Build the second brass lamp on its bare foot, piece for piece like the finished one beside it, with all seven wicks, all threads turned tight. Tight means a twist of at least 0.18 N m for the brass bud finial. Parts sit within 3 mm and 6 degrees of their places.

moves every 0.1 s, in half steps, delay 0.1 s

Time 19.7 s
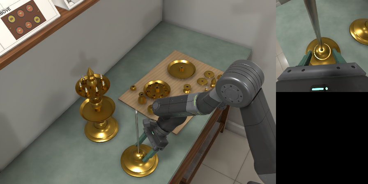C545 R492763423441577475462500593071e563641396

R558476557500508500500
R558490572500510500500
R559496584500512500500
R560496588500514500500
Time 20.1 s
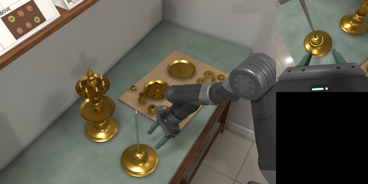C545 R505758435439576478467500594071e572638400

R560494590502514500500
R560494590502512500500
R560496590500514500500
R560496590500514500497
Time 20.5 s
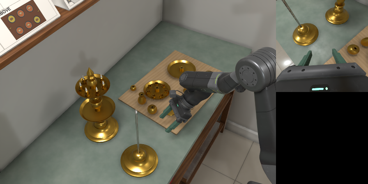C545 R519757456437577485476500597071e579640409

R560494588502514500500
R560494588502514500500
R560494588500514500500
R560496590500514500500
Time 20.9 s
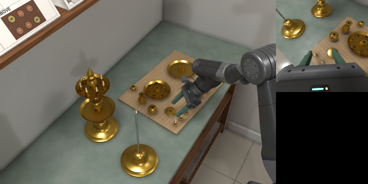C545 R530756474436577491486500599068e585643417

R560496590502514500500
R560496590502514500500
R560494590500514500500
R560494590500514500500
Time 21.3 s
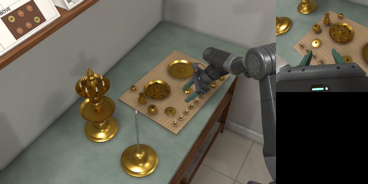C545 R546755497436577498498500600068e592649427

R562496587502514500500
R562496587502514500500
R560494588500514500500
R557494585500514500500
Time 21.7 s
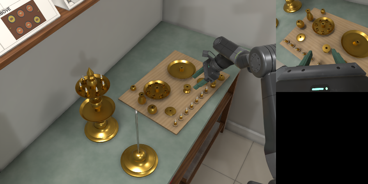C545 R559755517436577505508500600068e598657436

R547496571502510500500
R536502553502508500500
R522514531
R513522517500504502500
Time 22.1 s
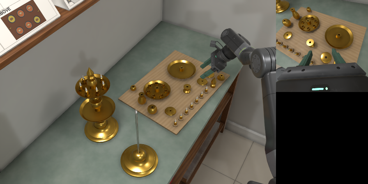C545 R570754533437577510516500599068e603665444

R506514507
R502504500
hold
hold
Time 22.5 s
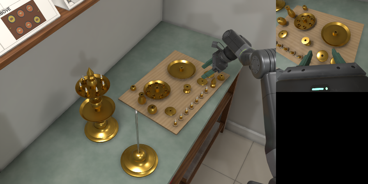C545 R572758536436576511518500598068e604668446

hold
hold
R497498497
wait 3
R500520498
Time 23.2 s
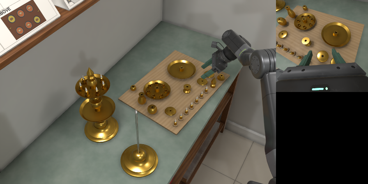C545 R571758536436576511518500598068e604668446

R499544496
R497558497
R500556498
R500540498
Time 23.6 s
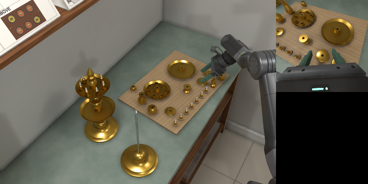C545 R571766536436576511517501598068e604672449

R501524498
hold
hold
R500498498500500500460
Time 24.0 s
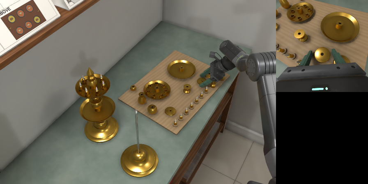C545 R571773536436576511517500598068e603675451

R500498498500500500460
R500500498502500500460
hold
R500498500500500500460
R500500500498500499490
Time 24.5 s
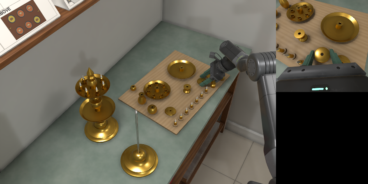C545 R571773536437576512518499598053e603675450

R500500498500500498490
R500500498500500500490
hold
hold
hold
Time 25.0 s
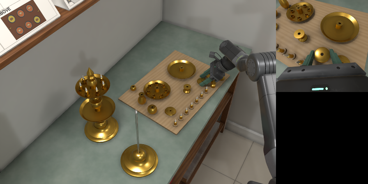C545 R571773536437577511518500598053e603675450

hold
R500480498
R499458496
R496440491500498500500
R492438484500496500500
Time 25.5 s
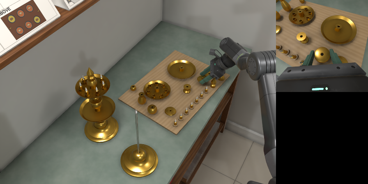C545 R571767535437577511518500598053e603673449

R480444470500494500500
R467452453500490500500
R455450435500486500500
R448446425500482500500
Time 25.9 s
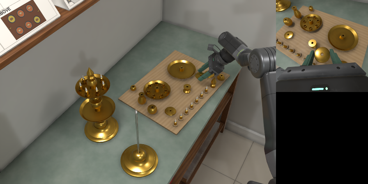C545 R565756528437577507512500599053e601664443

R447442421500482500500
R445442421500482500500
R445442421500482502500
R446442419499482502500
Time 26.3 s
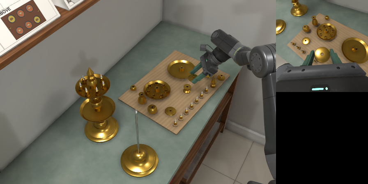C545 R552743510436577499498500600053e596652431

R446440419498482500500
R445440421500482500500
R445442421500484500500
R447442421500484500500
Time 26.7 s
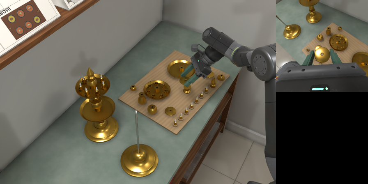C545 R540731493437577490485500599053e592642418

R447442421500482500500
R447442421498482500500
R447442421498482500500
R447442421500482500500
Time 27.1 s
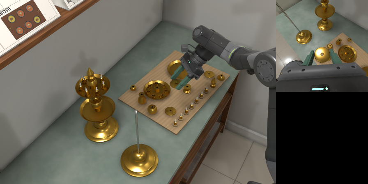C545 R527718476439577482472500596053e589635406

R447442421500482500500
R447440421500482502500
R447440423499482502500
R447442421498482500500
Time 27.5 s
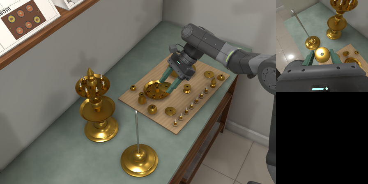C545 R515706458442577474459500591053e588630394

R447442421500484500500
R447442421500484502500
R447442423500482502500
R449444422500482500500
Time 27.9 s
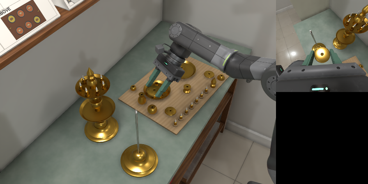C545 R503693441445577466448500585053e587628386

R450454426500486500500
R454466431498490500500
R460484442
R470500454
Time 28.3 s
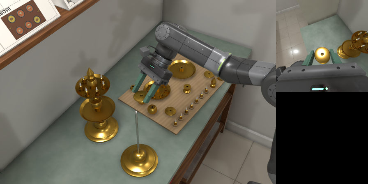C545 R492685426449577461440501580053e585627380

R482514470500500502500
R492524485
R499516494
R501504498
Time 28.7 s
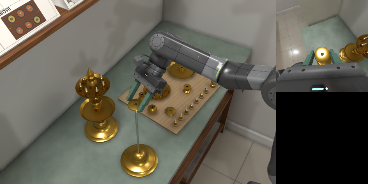C545 R488688420449577461440500580053e584627378

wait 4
R504498499
hold
hold
hold
R501512498
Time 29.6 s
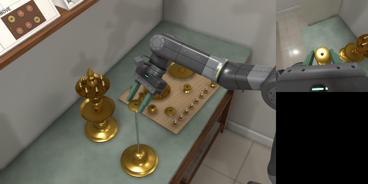C545 R488689420449577461440500580053e584627378

R501526498
R501524498
R501518498
R501524498
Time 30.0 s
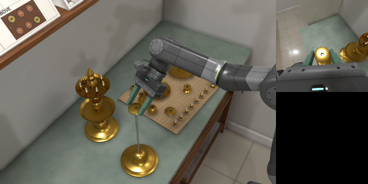C545 R488693420449576461440500580053e583627379

R502534500
R502554500
R503572497
R503584497
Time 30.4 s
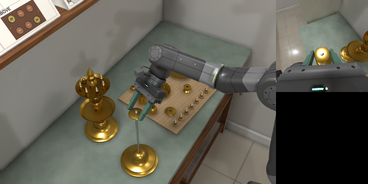C545 R488702420449577461439500580053e581628380

R502588500
R502590500
R504590499
R504590499
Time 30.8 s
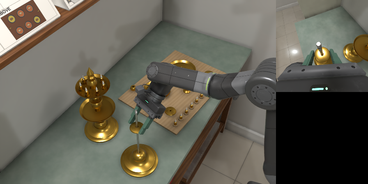C545 R488722420449576461439500580053e575631385

R501588498
R501588498
R504586499
R504578499
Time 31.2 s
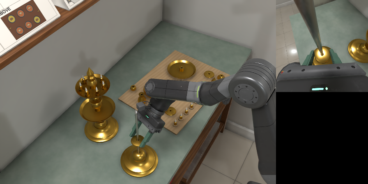C545 R488742420449576461439500580053e567637391

R502566500
R501546498
R501526498500500500515
R501510498
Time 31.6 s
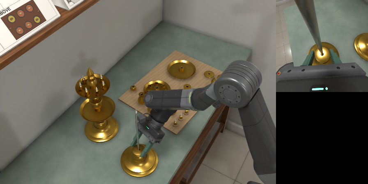C545 R488758420449576461439500580053e561643397

hold
hold
hold
hold
R517486510
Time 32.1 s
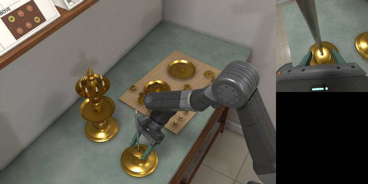C545 R488759420449576461440500580068e560643397

R533474523
R538468536500502500500
R534468545500504500497
R521478557502510500500
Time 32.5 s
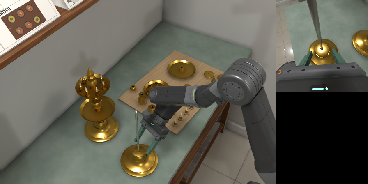C545 R492756424449576461440500580068e564641398

R507488568500516500500
R499494583500520500500
R495498594500524500500
R493500601500526500500
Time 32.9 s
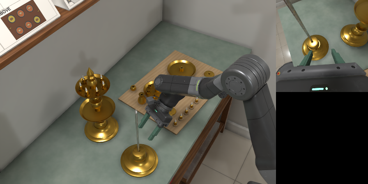C545 R496752438445576466447500585065e567642403

R493500603502526500496
R493498603502526500500
R493496603500528502500
R493498603500528502500
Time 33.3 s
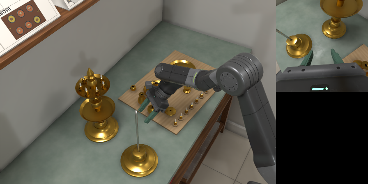C545 R494752464440577478467501594061e567648413

R495498602502526500495
R494498599502526500500
R493498595502526501500
R495500578502520501500
